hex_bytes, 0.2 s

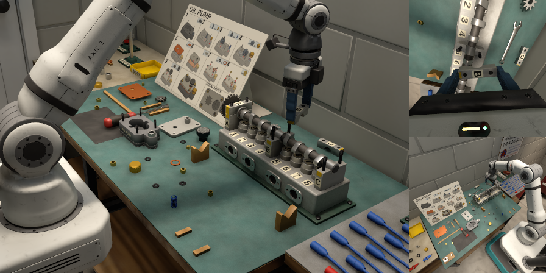R 231 519 1082, 1 100 0, 56 0 83, 75. Base. Camera 709, 1 48 88, 100 -1 0

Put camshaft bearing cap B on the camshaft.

90F7507D78087FEB24678800800800
